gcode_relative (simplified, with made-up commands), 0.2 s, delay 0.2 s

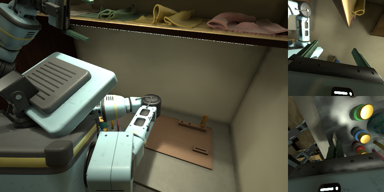R 341 -60 62, 0 0 -100, 93 -36 0, 4. L 355 -129 647, -22 -92 -32, -4 -31 95, 110. Base. Camera -203 -317 734, 82 -2 -57, 0 -100 3

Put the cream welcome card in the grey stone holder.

T1 G91 G1 X0.0 Y0.0 Z0.0 A0.0 B0.0 C0.0 S15.3
